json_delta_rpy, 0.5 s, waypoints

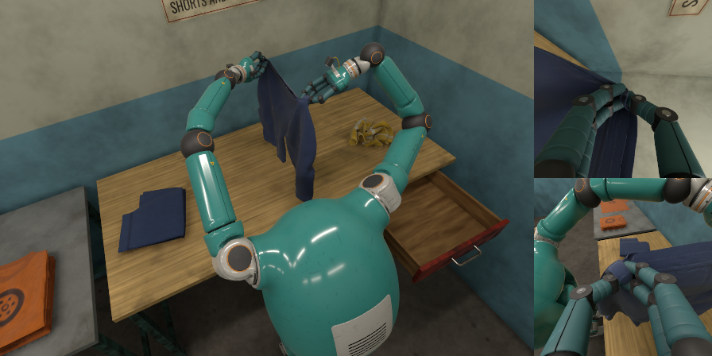R 384 -175 1314, 17 87 -46, 98 -19 0, 0, tips 0 -2 143, 12 7 148, -12 -1 145. L 699 -166 1316, 53 -83 -17, 5 -17 98, 0, tips 0 8 146, 12 -4 148, -12 -4 147. Base. Camera -338 269 1871, 63 -24 -73, -43 -90 -8

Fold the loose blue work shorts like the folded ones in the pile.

{"right": {"position": {"x": -1.4, "y": 0.4, "z": 0.7}, "rotation": {"roll": 0.1, "pitch": 0.1, "yaw": 0.2}, "thumb": {"thumb_x": 0.0, "thumb_y": 17.9, "thumb_z": -10.4}, "index": {"index_x": 0.0, "index_y": -20.6, "index_z": -10.3}, "middle": {"middle_x": 0.0, "middle_y": -15.0, "middle_z": -8.6}}, "left": {"position": {"x": 1.4, "y": 1.1, "z": -0.1}, "rotation": {"roll": -0.1, "pitch": 0.0, "yaw": 0.2}, "thumb": {"thumb_x": 0.0, "thumb_y": -26.2, "thumb_z": -15.5}, "index": {"index_x": 0.0, "index_y": 22.4, "index_z": -11.7}, "middle": {"middle_x": 0.0, "middle_y": 18.4, "middle_z": -9.8}}, "base": {"forward": -0.1, "left": 0.0, "turn_left": 0.0}}
